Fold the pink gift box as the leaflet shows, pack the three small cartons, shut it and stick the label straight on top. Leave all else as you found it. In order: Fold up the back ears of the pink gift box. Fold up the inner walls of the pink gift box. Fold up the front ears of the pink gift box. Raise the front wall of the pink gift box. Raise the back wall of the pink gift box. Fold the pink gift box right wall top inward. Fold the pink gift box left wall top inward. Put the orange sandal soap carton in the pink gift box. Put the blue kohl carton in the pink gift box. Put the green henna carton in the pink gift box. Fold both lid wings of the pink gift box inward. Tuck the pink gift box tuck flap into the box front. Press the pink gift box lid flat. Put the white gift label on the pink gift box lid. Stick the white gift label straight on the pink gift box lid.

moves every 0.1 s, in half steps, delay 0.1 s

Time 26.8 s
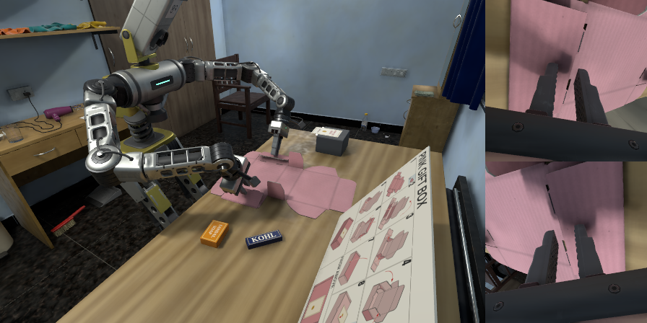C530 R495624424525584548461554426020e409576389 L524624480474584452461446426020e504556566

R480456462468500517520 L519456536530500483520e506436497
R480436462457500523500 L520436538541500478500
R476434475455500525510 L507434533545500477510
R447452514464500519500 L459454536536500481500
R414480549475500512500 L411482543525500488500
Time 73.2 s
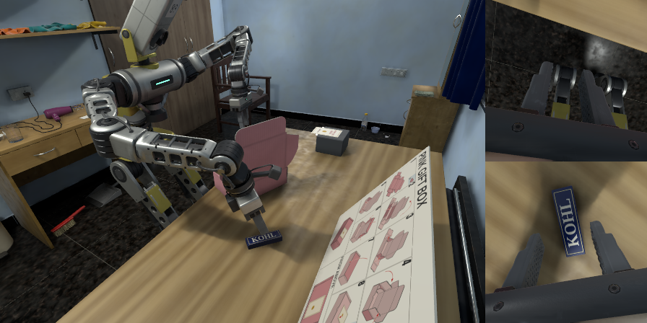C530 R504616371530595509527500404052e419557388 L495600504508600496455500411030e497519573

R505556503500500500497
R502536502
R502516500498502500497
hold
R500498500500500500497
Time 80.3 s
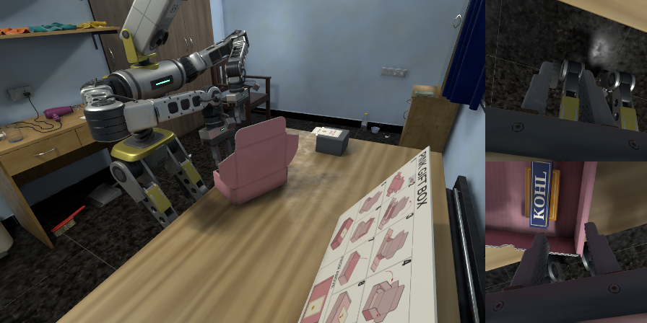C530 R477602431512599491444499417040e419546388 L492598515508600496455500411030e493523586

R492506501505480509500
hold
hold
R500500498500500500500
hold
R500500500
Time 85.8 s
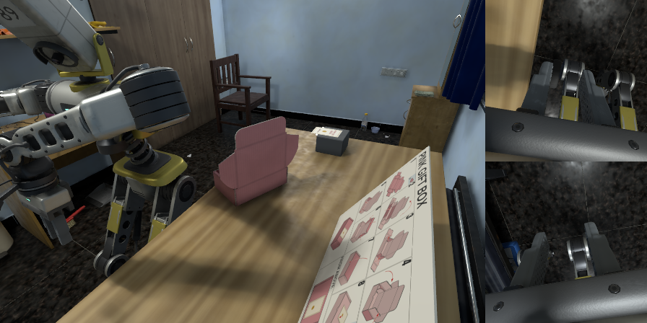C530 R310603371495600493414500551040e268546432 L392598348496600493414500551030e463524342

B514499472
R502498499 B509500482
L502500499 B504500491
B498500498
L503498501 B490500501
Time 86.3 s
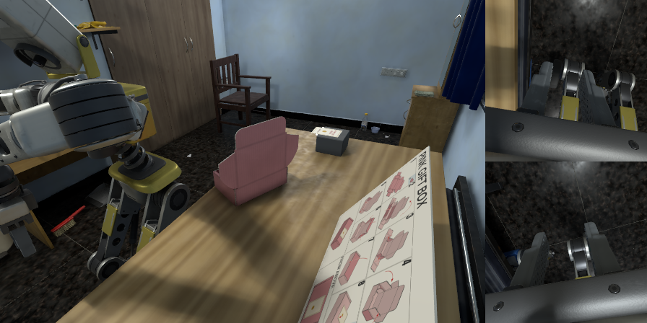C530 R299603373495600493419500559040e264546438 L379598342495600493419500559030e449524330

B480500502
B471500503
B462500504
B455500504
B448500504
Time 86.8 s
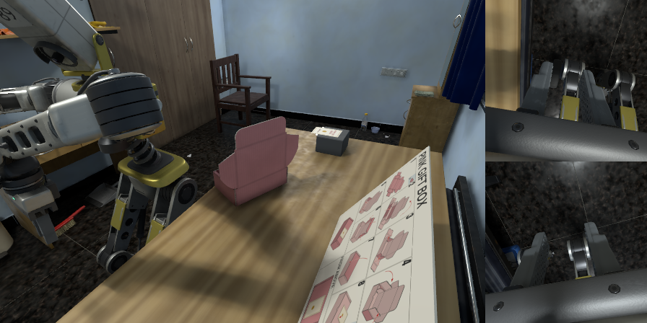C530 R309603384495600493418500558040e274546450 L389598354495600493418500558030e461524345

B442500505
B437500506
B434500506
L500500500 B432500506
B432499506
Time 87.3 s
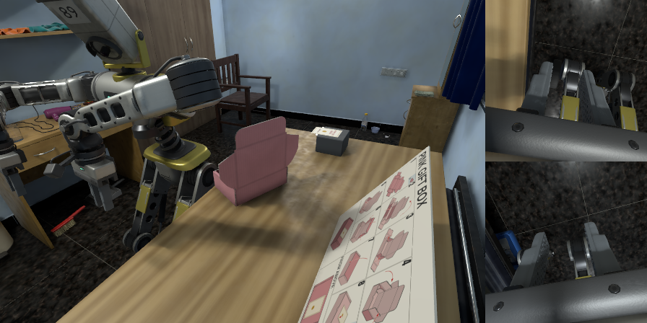C530 R327603407495600493417500556040e290546470 L408598379495600493417500556030e478524368

B432499506
B433500506
B436500505
B441500505
R499502498 B447499505
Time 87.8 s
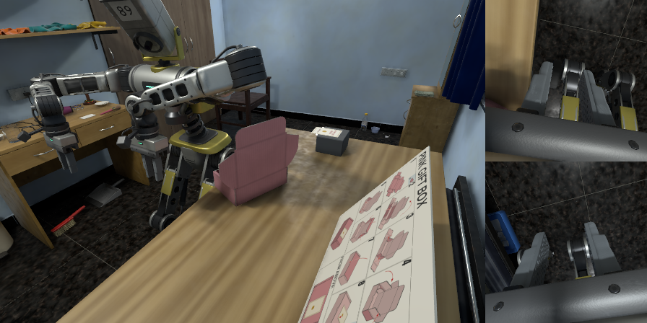C530 R349603436495600493416499554040e310546498 L430598409495600493416500554030e501524400

B453500504
B460500504
B468500503
B477500502
B486500501
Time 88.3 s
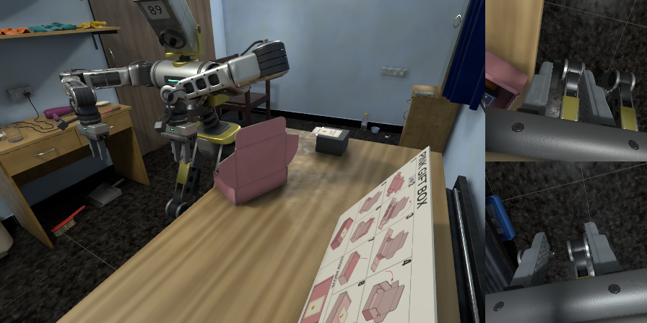C530 R364603456495600493415500553040e325546519 L446598431496600493415500553030e517524424

hold
hold
B500500500
R500506500 L500506500
R500520502e500520500 L500520502e500518500
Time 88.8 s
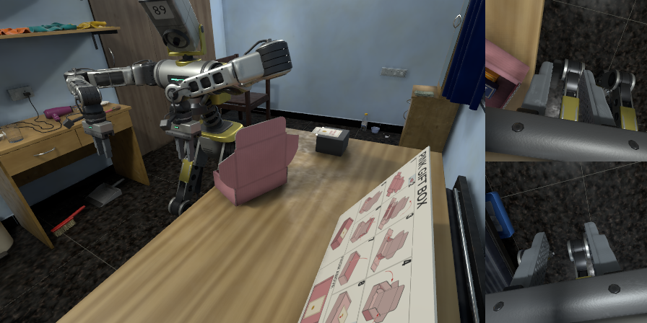C530 R365603457495600493415500553040e325546520 L447598433496600493415500553030e518524425

R500536500e500538500 L500536500e500538500
R500544498e500544500 L500544500e500546500
R500540500e500540500 L500542500e500542500
R500532500e500534500 L500532500e500536502
R500516500e500518500 L500516500
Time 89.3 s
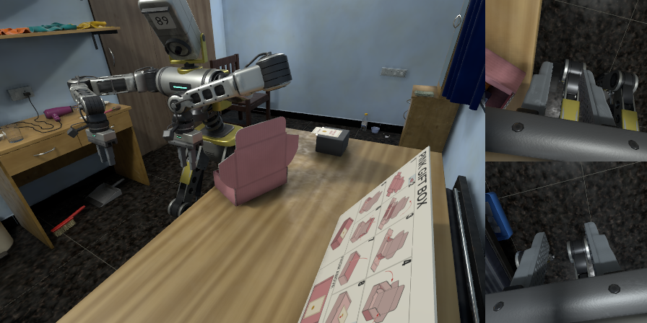C530 R365613458495600493415500553040e326557520 L447608433496600493415500553030e518535425

hold
hold
L500500500
hold
E501500
E516500
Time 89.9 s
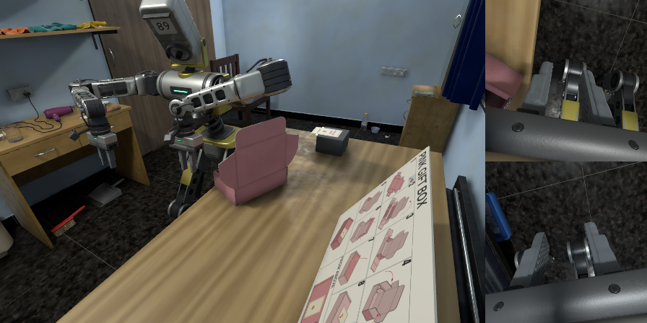C530 R365614458495600493415500553040e326557520 L447609433496600493415500553030e518535426

E544499
E578498
E605498
E617498
E610498
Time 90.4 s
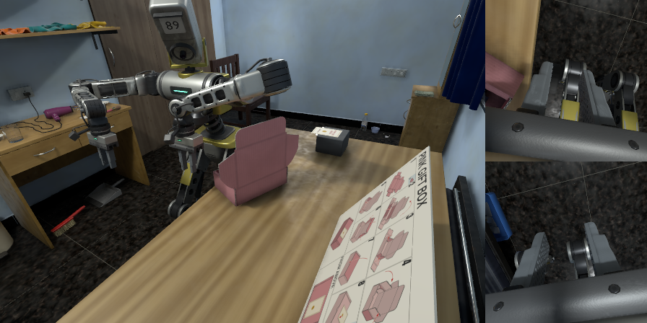C530 R365614458495600493415500553040e326557520 L447609433496600493415500553030e518535426

E586498
hold
hold
hold
hold
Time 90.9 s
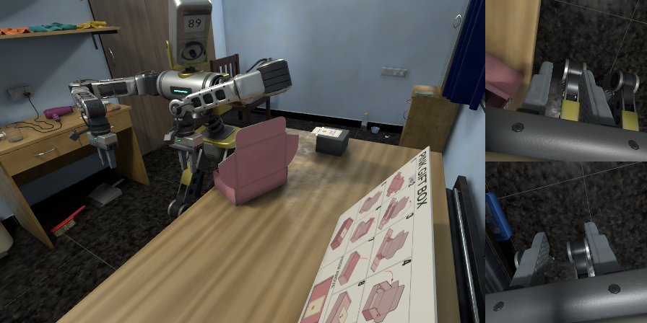C530 R365614458495600493415500553040e326557520 L447609433496600493415500553030e518535426

hold
hold
hold
L506476492493498505500
L513448482487494509500
L523420476479490514500
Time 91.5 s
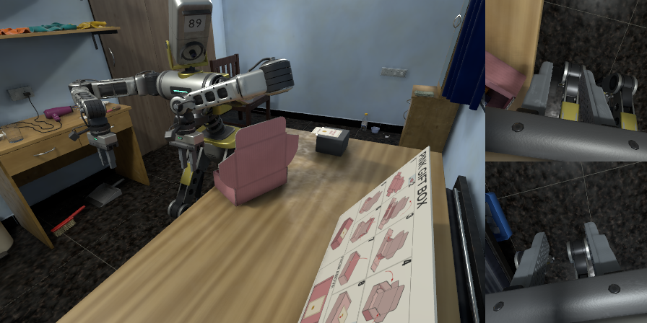C530 R365614458495600493415500553040e326557520 L448606432493599489414500552030e520535426

L527398473475488519500
L530386475471488521500e570508549
L531386478473486522500e560512546
L535386480476484521500
L536386482476482521500
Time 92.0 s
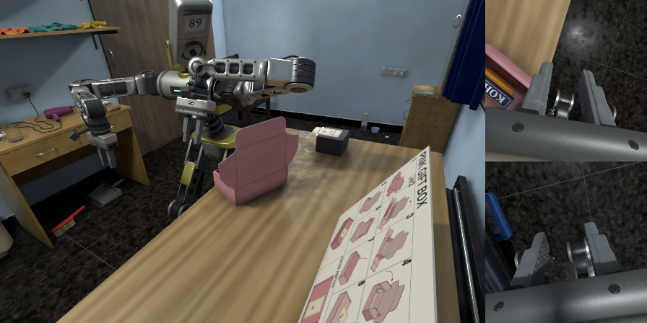C530 R365614458495600493415500553040e326557520 L456577426478591465409494542030e538537438

L538386486477482524500
L541388485478480525540e521524515
L548390484481478529540e514524512
L554394482482476531540e512522511
L564400481486472533516e514522512
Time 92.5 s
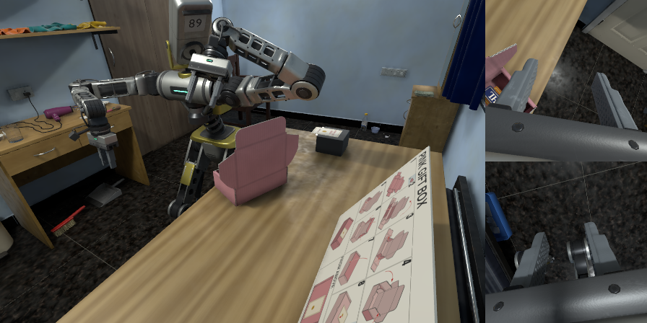C530 R365614458495600493415500553040e326557520 L468546421466574442406478527070e546544444

L573410476488468537500
L585428469493466541500
L599448463499462542500
L608478458506462541500
L611504457511462541500
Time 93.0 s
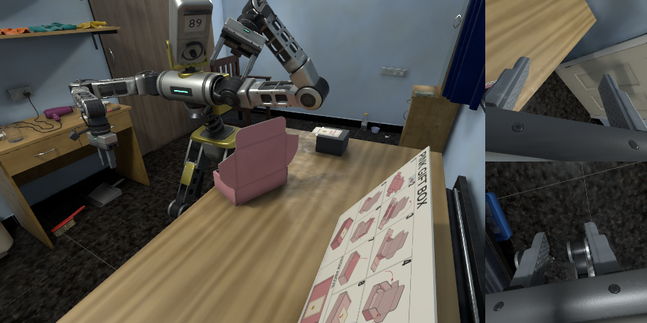C530 R365614458495600493415500553040e326557520 L491526414463557427416446500076e551553449

L610524459517462538500e522562540
L607538462520462532500e521554547
L603550465521464529500e517548547
L601558468525464526500e517538551
L601564473527464522500e521520564
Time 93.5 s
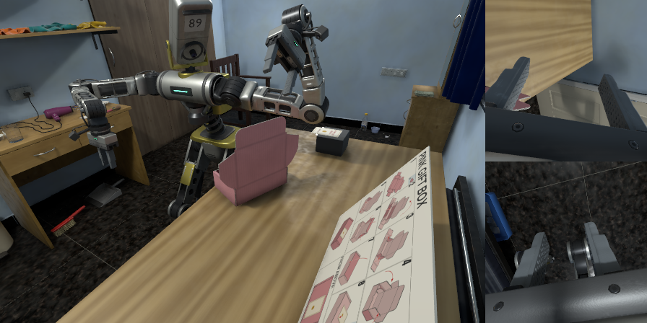C530 R365614458495600493415500553040e326557520 L521536403470559425444426463076e556570460

L599566476528464521500e525502575
L599566481527464518500e518498563
L598566482528462516500e511494541
L598570484529460513500e510486538
L598572489530460511500
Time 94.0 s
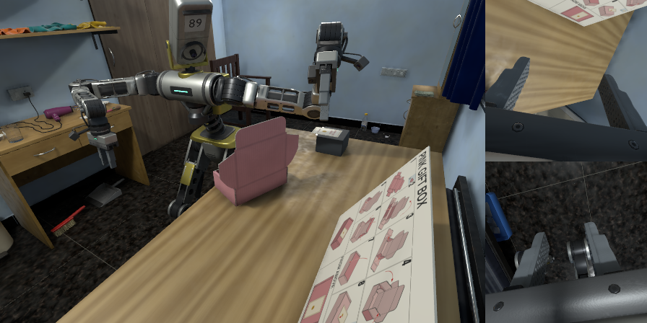C530 R365614458495600493415500553040e326557520 L548554397483574435477432430076e561571476

L598570491531458509500
L598572493532458507500
L597572495532456503500
L597570498531454500500
L597570498530452497500
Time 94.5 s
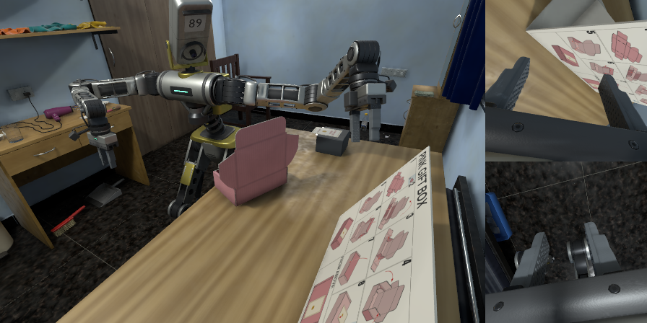C530 R365614458495600493415500553040e326557520 L575573396500590456514456411076e562566478

L599570498532450494500
L597570498532448489500
L591566497529450488500
L572552496522460487500
L547534495514474489500
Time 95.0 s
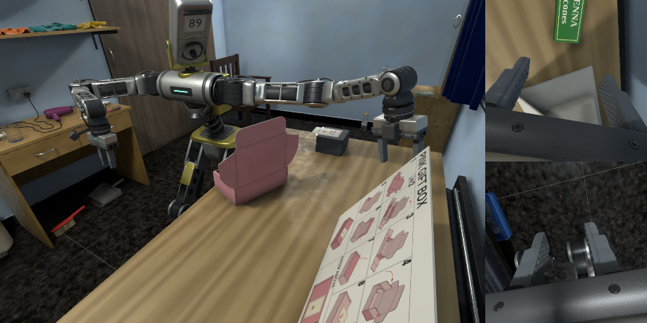C530 R365614458495600493415500553040e326557520 L601592396519597488553479418076e559560466

L522516496508488493500
L506504496502496496500
hold
hold
hold
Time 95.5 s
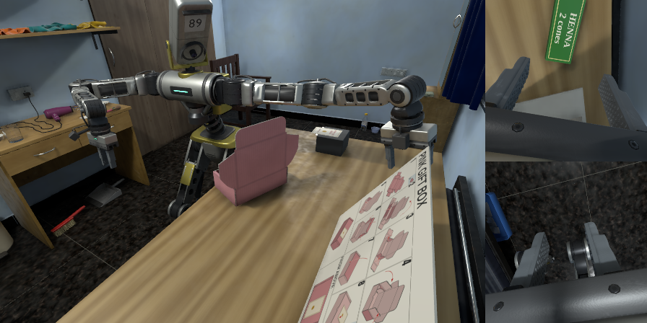C530 R365614458495600493415500553040e326557520 L606595396524597494559481422076e557558459

hold
L498500499
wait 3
L515510514500500500497
L532524530500500500496
L546544534
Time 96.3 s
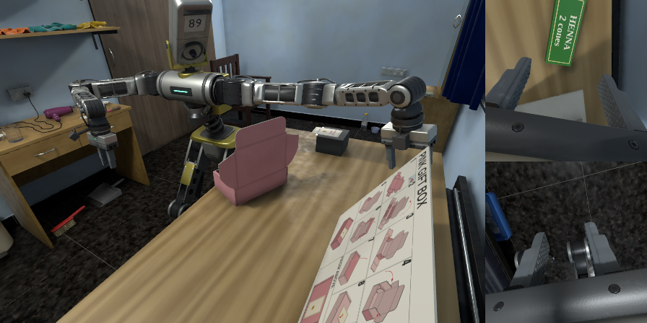C530 R365614458495600493415500553040e326557520 L608597397524597494559481422072e557559460

L546562525500498500497
L535580506
L520588488499500502500
L505582480
L497574483
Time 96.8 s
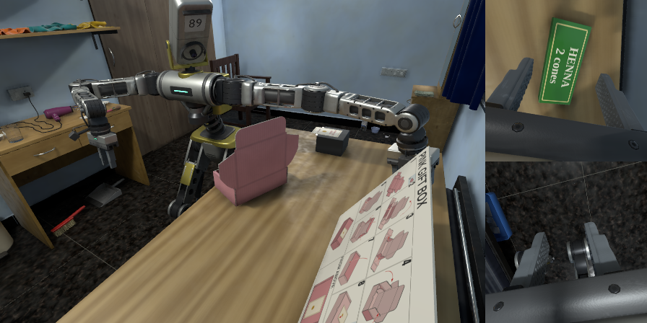C530 R365614458495600493415500553040e326557520 L616616400523597494560481422069e556561458

L495558488501500498500
L496538491501500498497
L497520496500500500496
L498506499
L499500502500500500497
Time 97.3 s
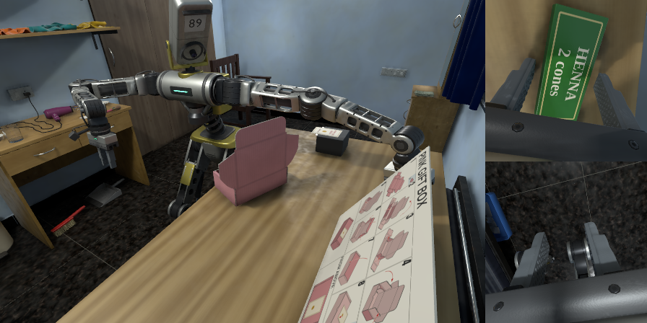C530 R365614458495600493415500553040e326557520 L615628397524597494560480422065e553563452

hold
L502500501502500501497
hold
L498500499500500500497
L499500502
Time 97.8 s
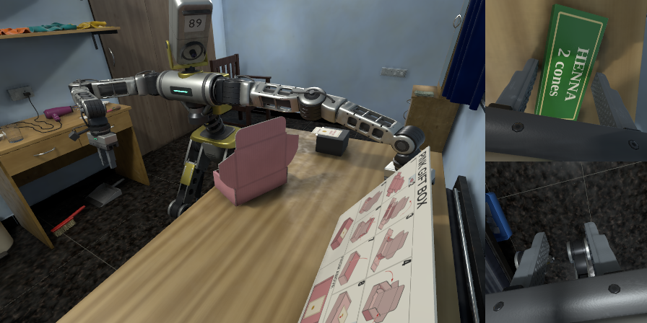C530 R365614458495600493415500553040e326557520 L615628397524597495560481422056e552563450

L500500500500500500497
hold
L500500500500500500497
hold
L500500500500500500497
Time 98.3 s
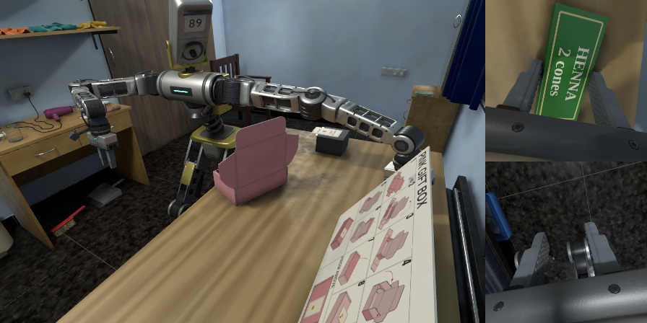C530 R365614458495600493415500553040e326557520 L615628397524597495560481422051e552563451

hold
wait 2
L500490504
L499476511
L504454520
L505434525
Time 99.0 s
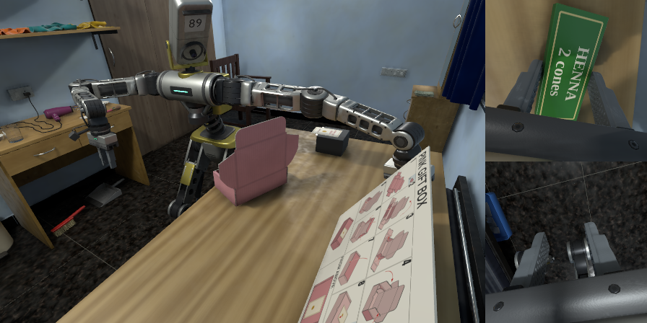C530 R365614458495600493415500553040e326557520 L615624399524597495560481422051e554562455

L504432527
L502440523
L502464514
L500488504
hold
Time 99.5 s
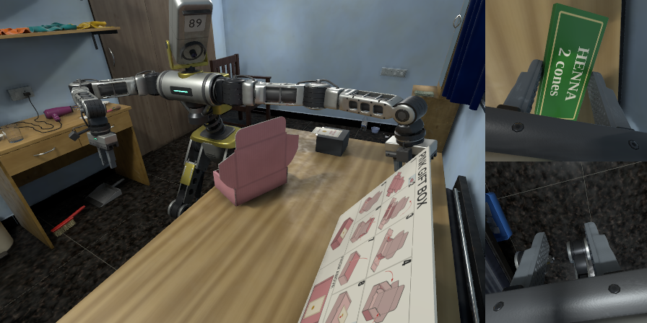C530 R365614458495600493415500553040e326557520 L616610404524597495560481422051e559560464

hold
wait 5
R500498500 L500498500
R500490500e500490500 L500490500e500486500
R500476500e500476500 L500476500e500472500
R500464500e500464500 L502464501e500460500
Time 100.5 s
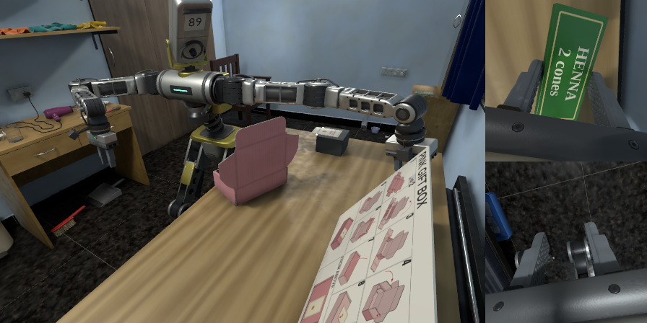C530 R365612458495600493415500553040e326556520 L616609404524597495560481422051e559559464

R500454500e500458500 L500454500e500456500
R500444500e500452500 L500444500e500454500
R500446500e500452500 L500446500e500454500
R500456500e500454500 L500456500e500456500
R500460500e500458500 L500460500e500458500
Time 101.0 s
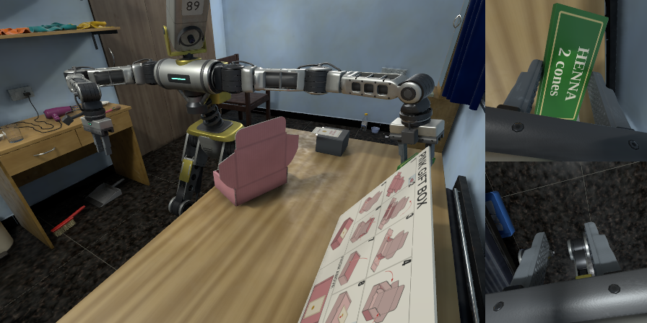C530 R365599458495600493415500553040e326545520 L616595404524597495560481422051e559547464

R500460500e500460500 L500460500e500458500
R500460500e500460500 L500460500e500458500
R500460500e500460500 L500458500e500460500
R500462500e500460500 L500460500e500462500
R500464500e500462500 L500462500e500462500
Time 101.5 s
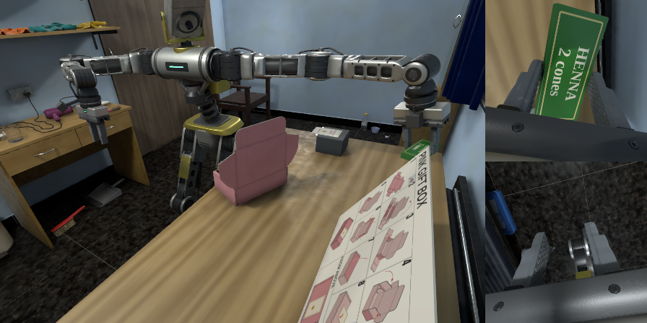C530 R365587458495600493415500553040e326531520 L616583404524597495560481422051e559534464

R500464500e500464500 L500464500e500462500
R500464500e500464500 L500466500e500462500
R498470499e500466500 L500472500e501464503
R500484500e500476500 L500482500e501474503
hold
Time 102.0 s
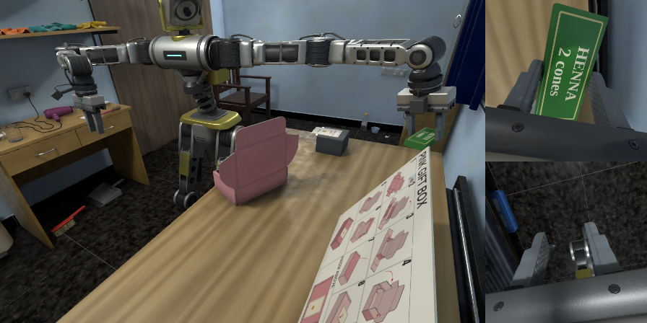C530 R365579457495600493415500553040e326523520 L616575404524597495560481422051e559526464

R500500500
hold
hold
hold
L477486497500514500500
L451472495501530498500
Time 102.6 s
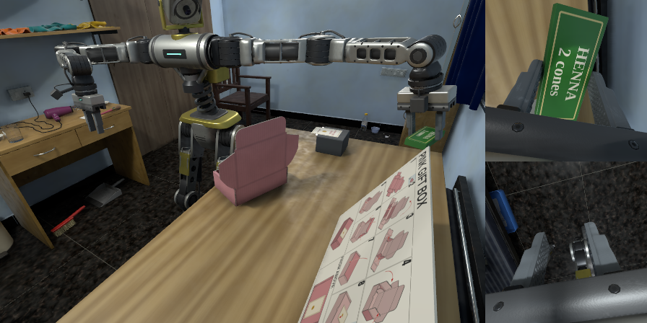C530 R365579458495600493415500553040e326522520 L616575404524597495560481422051e559524464

L422456494503546499500
L401446493503558499500
L390444492504564497500
L386448494504566497500
L383452493503566499500e504504518
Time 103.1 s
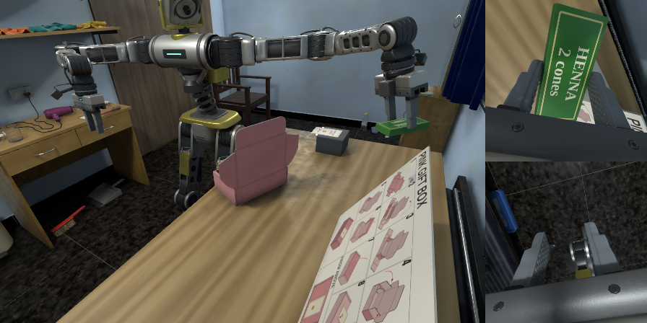C530 R365579458495600493415499553040e326522520 L595564402522597486520482404051e562523478

L380456493504564500500
L380460493504564500500
L379466495504564497500
L377470496503564499500
L376476498504562500500
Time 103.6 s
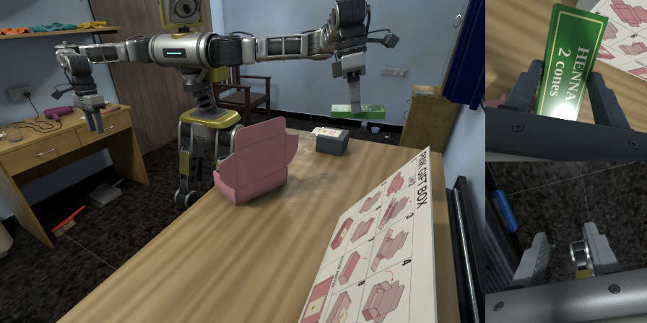C530 R365579458495600493415499553040e326522520 L563552401514597478461485409051e563523480

L376480498504560500500e494508459
L373484499503558499500
L374490501503556499500
L375494504503554499500
L376498507503552499500
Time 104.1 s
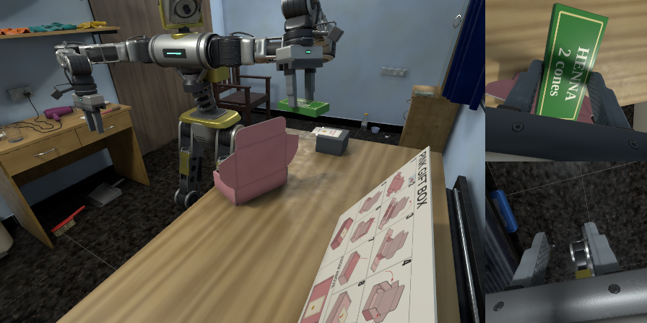C530 R365579458495600493415499553040e326522520 L529547401503597477418489443051e561523470

L377504509503550499500
L375508513503546499500
L377510514503544499500
L377514517503540499500
L379518518503538499500
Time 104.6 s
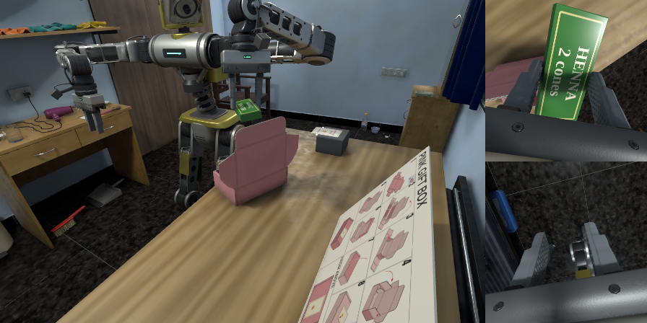C530 R365579458495600493415499553040e326522520 L492549404494598480401492489051e550522448

L379520522503536499500
L380522525502532501500e429500428
L382524526502530501500e424500433
L383524528500528500500e416502435
L384528531501524498500e405506439
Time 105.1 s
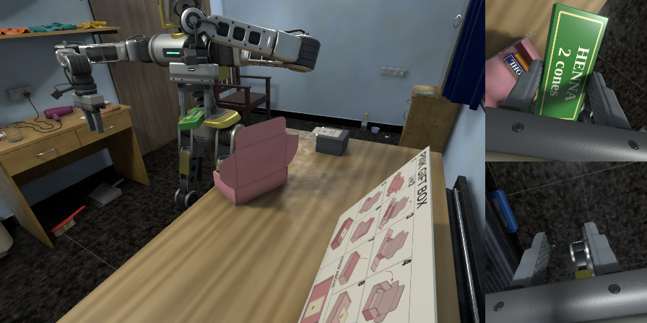C530 R365579458495600493415499553040e326521520 L462554409490598485402492518051e535522431

L383528533502522501500e399506447
L384528535502518501500
L386528539500516500500
L387528542500516500500
L386528544502514501500
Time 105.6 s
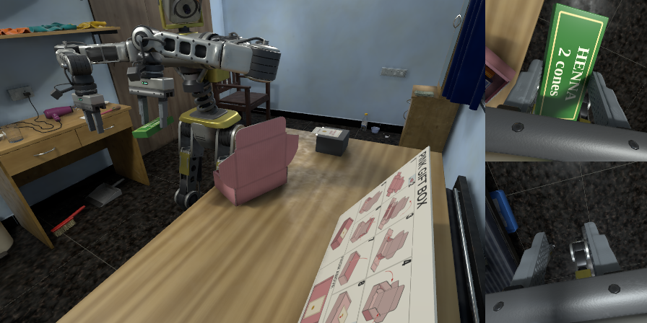C530 R365579458495600493415499553040e326522520 L430562419488599488407493536051e506524417

L388528544502510501500
L394526545499508502500e395506503
L419520537e415500509
L445512524499502502500
L475506510
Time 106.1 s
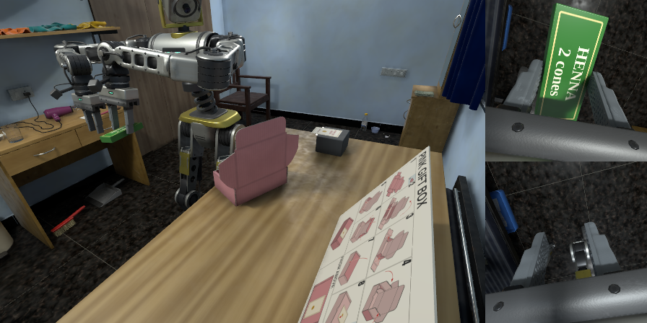C530 R365579458495600493415500553040e326522520 L400570431487599489411493545051e475527417

hold
hold
L500500500
B501500500
B508500497
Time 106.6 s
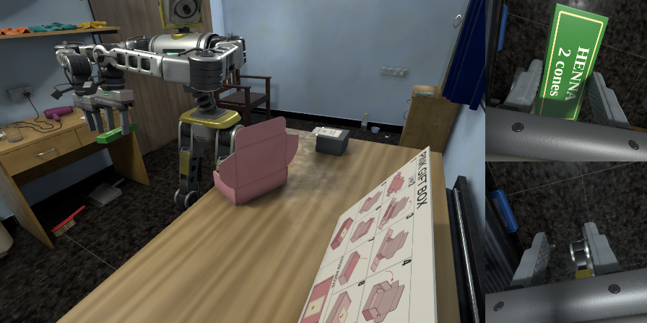C530 R365579458495600493415500553040e326522520 L398570432487599489411493545051e474527417

B521500493
B535500488
B547499484
B555499482
B559499481
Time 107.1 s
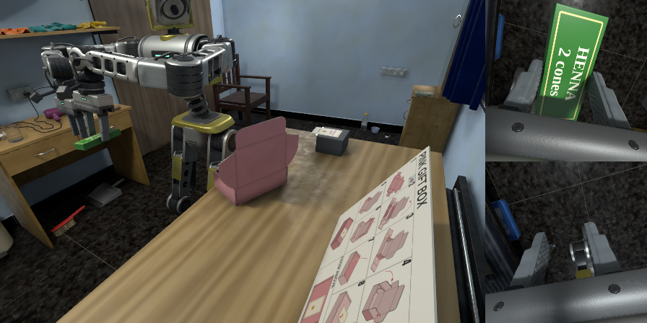C530 R353579447495600493417499556040e318522512 L385570420486598490413493549051e463527404

B558499481
B553499482
B544499485
B532500489
B518500493
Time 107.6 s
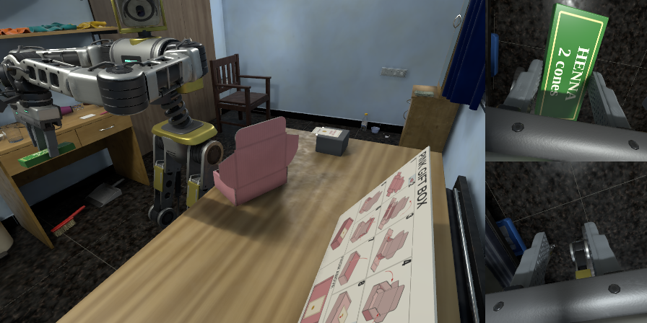C530 R332579429494600494421500561040e300522497 L362570400486599491416493554051e438527379

B504500500
B493500510
B486500521
L504498500 B481499533
B475499543
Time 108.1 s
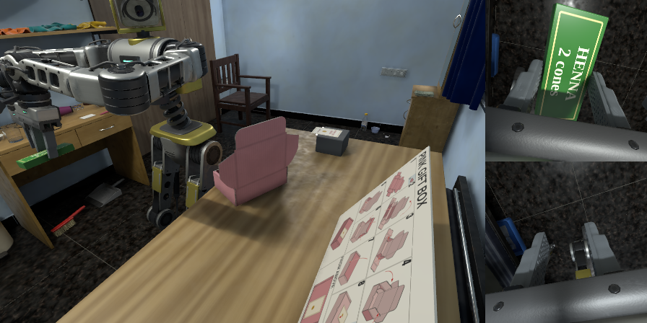C530 R337579427495600493418500557040e301522491 L369570399486599490414493550051e443527380

R502500501 B470499553
B465498561
R503498499 B461497568
B458497572
L502500501 B456497576
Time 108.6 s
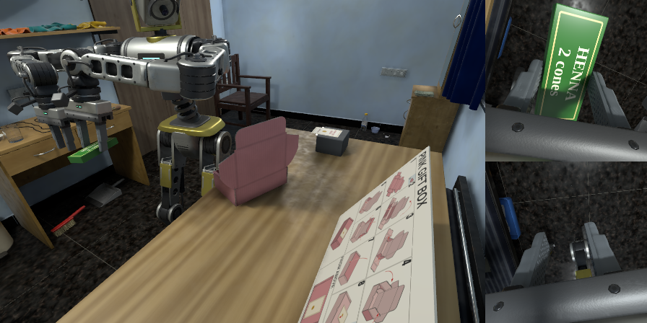C530 R361579425496600492408500539040e311522482 L398570405488599487405493531051e471527399

R500500500 B455497577
B456497577
B457497575
B459497571
B463497565
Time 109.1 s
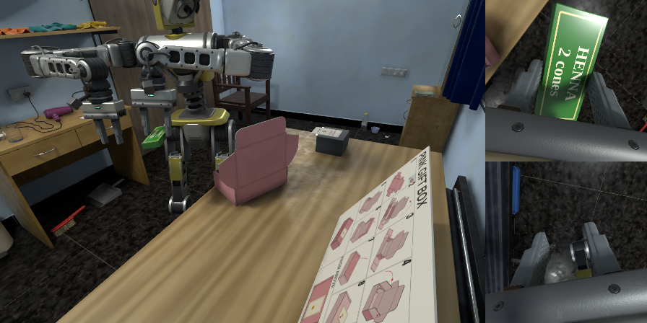C530 R395579432498600491401499511040e330522472 L436570423492598484400493502051e508527438

B467498557
B472499548
L499500498 B478499539
B484499528
R497502499 L496500497502500499500 B491500517
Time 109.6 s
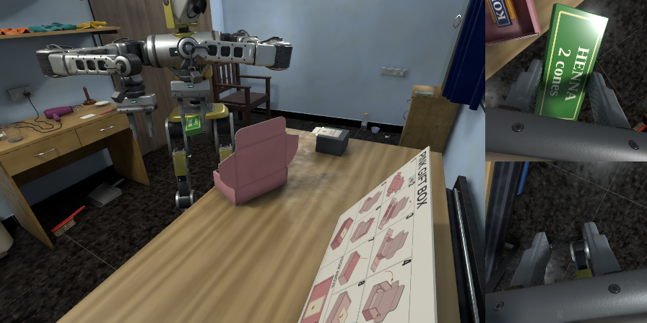C530 R416579442500600491400499491040e346522468 L458570441496598483402493483051e527527475

R496500500 B497500508
B500500512
L499500498 B500500526
R504500500 B500500543
L503500503 B500500556
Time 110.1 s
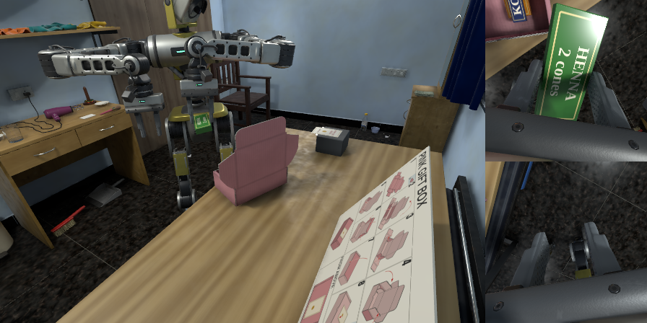C530 R422579441501600491401500485040e350522464 L464570443497599484403493476051e530527479

L503500501 B500500564
B500500568
B500500566
B499500560
B499501550
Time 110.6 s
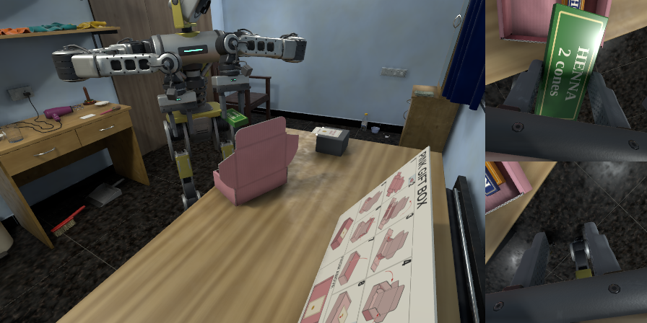C530 R449579441503600492408499462040e373522446 L489570453501599483412493454051e544527503

B500500536
B501500519
R498500498 L498500498
R496500498
R498500500
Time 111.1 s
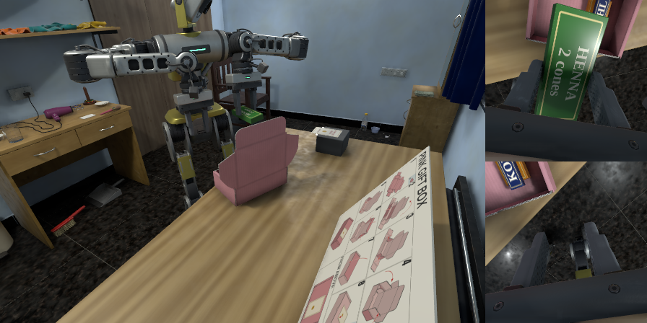C530 R459579442504600492412499453040e385522439 L498570458502599484416493446051e549527515

hold
hold
R500500500 E493501
E471505
E439511
E405517
